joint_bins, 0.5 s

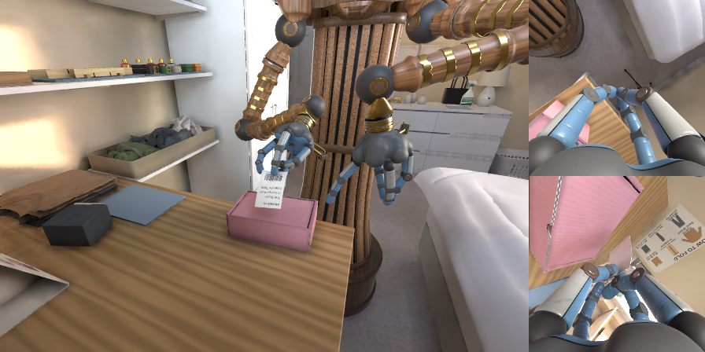R joints 73 28 -123 135 -29 -93 61, 586 -117 946, 83 -16 -53, 52 -10 85, 0, tips 0 -9 178, -21 0 142, -1 7 178, -50 0 179. L joints 38 87 -110 115 79 -88 2, 559 177 915, -6 25 -97, -22 94 26, 131, tips 0 10 179, 13 -1 181, 0 -140 160, -13 0 181. Torso joints 374. Base. Camera 1193 98 1235, -84 -35 -42, -38 92 -1

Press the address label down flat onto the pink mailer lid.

135 132 117 121 134 132 140 0 128 128 128 128 128 128 128 128 128 128 128 128 111 127 130 114 130 124 120 170 128 128 128 128 128 128 128 128 128 128 128 128 128 128 128 128
